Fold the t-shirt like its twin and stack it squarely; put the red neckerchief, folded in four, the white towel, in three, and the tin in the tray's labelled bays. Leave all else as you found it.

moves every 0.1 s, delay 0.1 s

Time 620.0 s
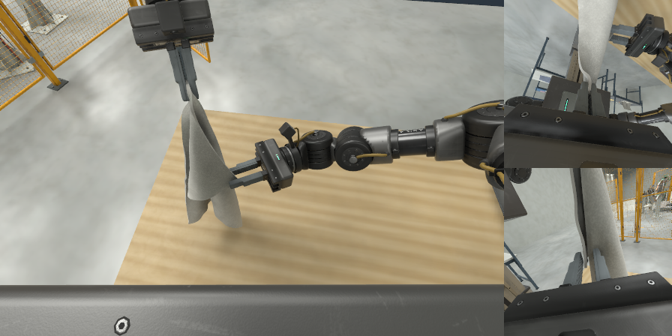C558 R488620315406503465465500594020e607583316 L477571323518571432597500526003e427501316 E500558

R500500500500500500503
hold
hold
hold
R500499500500500500497
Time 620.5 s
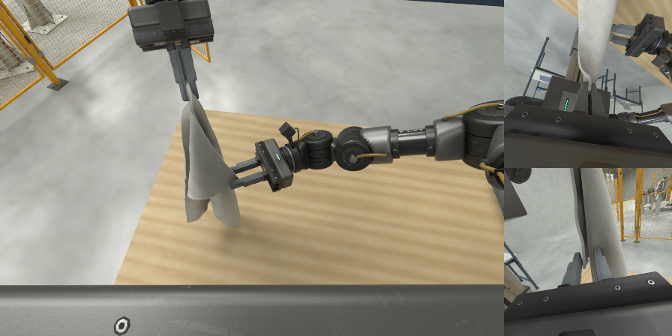C558 R488620315406503465465500594023e607583316 L477571323518571432597500526003e427501316 E500558

hold
hold
hold
hold
hold
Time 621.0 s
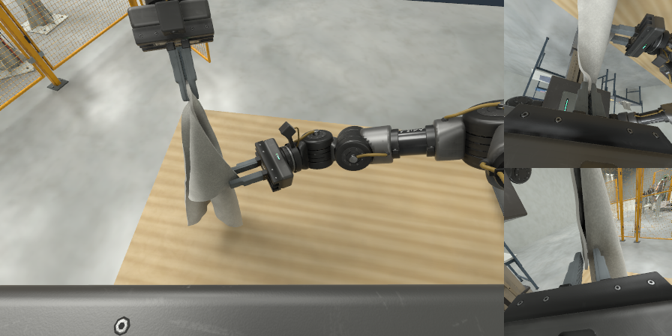C558 R488620315406503465465500594020e607583316 L477571323518571432597500526003e427501316 E500558

hold
R500500499500500500503
hold
hold
R500500500
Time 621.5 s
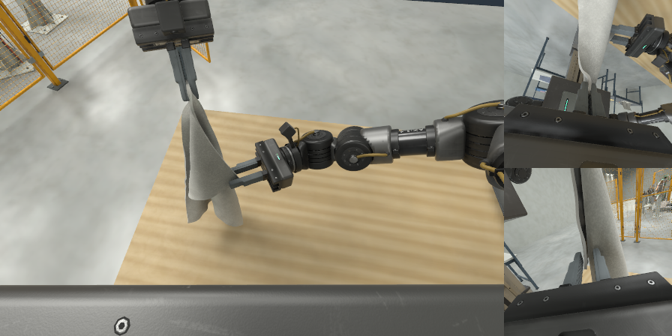C558 R488620315406503465465500594023e607583316 L477571323518571432597500526003e427501316 E500558

hold
hold
hold
hold
hold
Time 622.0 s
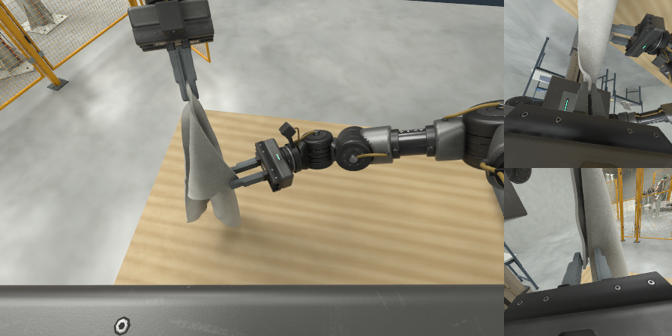C558 R488620315406503465465500594023e607583316 L477571323518571432597500526003e427501316 E500558

hold
hold
hold
hold
hold
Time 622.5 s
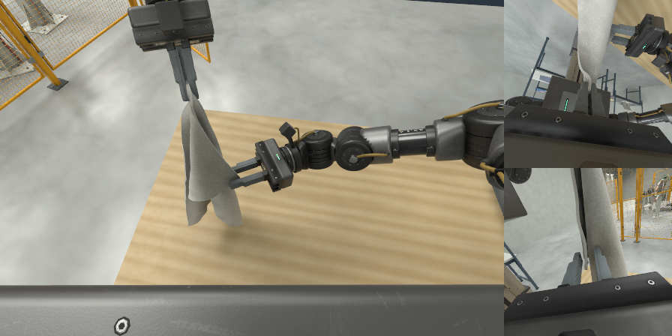C558 R488620315406503465465500594023e607583316 L477571323518571432597500526003e427501316 E500558

hold
R499500500500500500489
R499500499501500500477
hold
hold
hold
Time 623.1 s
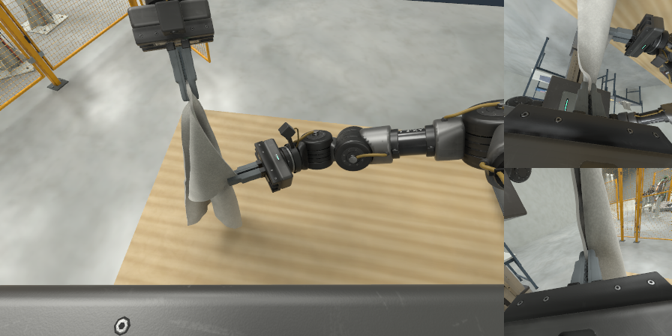C558 R488620314406504465465499594003e607583316 L477571323518571432597500526003e427501316 E500558

hold
hold
hold
hold
hold
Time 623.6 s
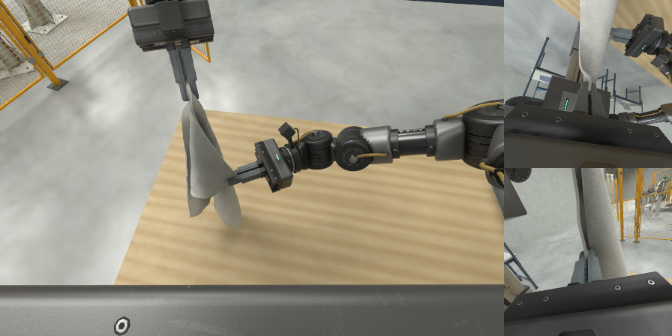C558 R488620314406504465465499594003e607583316 L477571323518571432597500526003e427501316 E500558

hold
hold
hold
hold
hold
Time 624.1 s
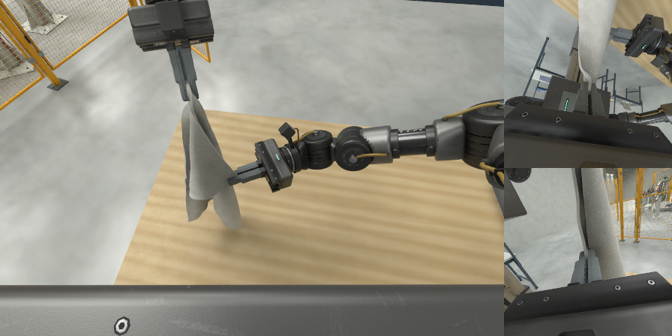C558 R488620314406504465465499594003e607583316 L477571323518571432597500526003e427501316 E500558

hold
hold
hold
hold
hold
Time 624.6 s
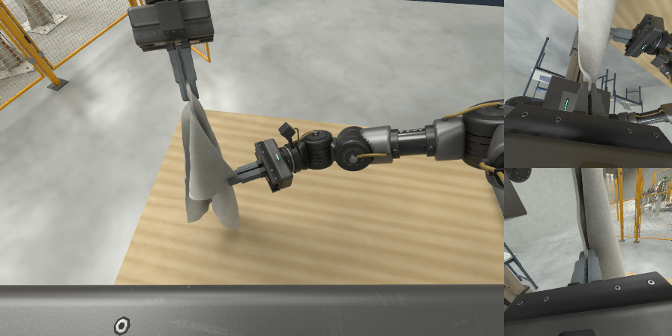C558 R488620314406504465465499594003e607583316 L477571323518571432597500526003e427501316 E500558

hold
hold
hold
hold
hold
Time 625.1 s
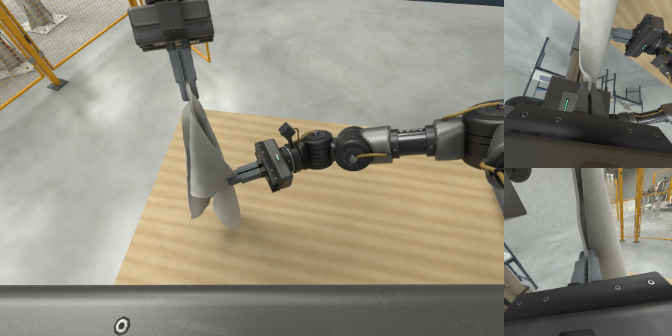C558 R488620314406504465465499594003e607583316 L477571323518571432597500526003e427501316 E500558

hold
hold
hold
hold
hold
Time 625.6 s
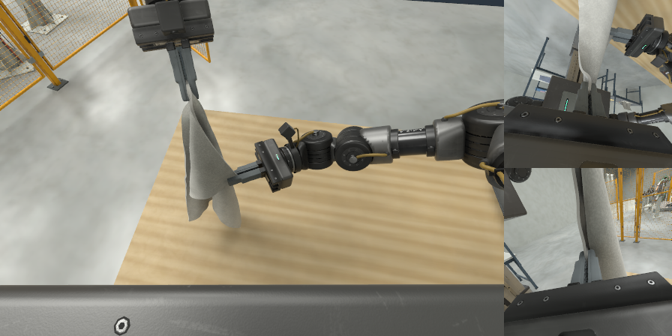C558 R488620314406504465465499594003e607583316 L477571323518571432597500526003e427501316 E500558

hold
hold
hold
hold
hold
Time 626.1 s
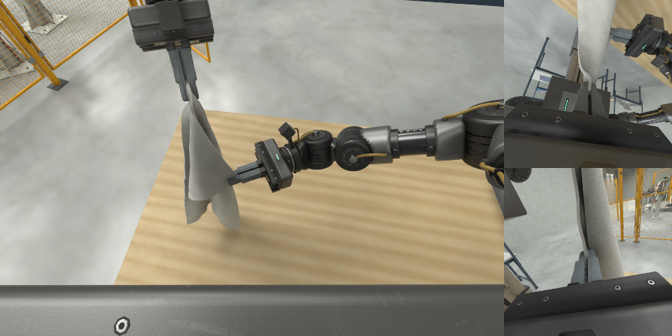C558 R488620314406504465465499594003e607583316 L477571323518571432597500526003e427501316 E500558

hold
hold
hold
hold
hold
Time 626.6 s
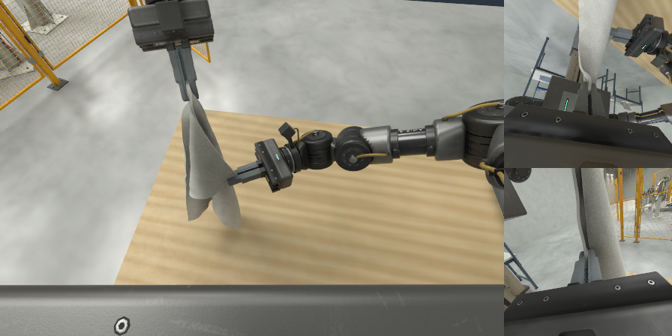C558 R488620314406504465465499594003e607583316 L477571323518571432597500526003e427501316 E500558

hold
hold
hold
hold
hold
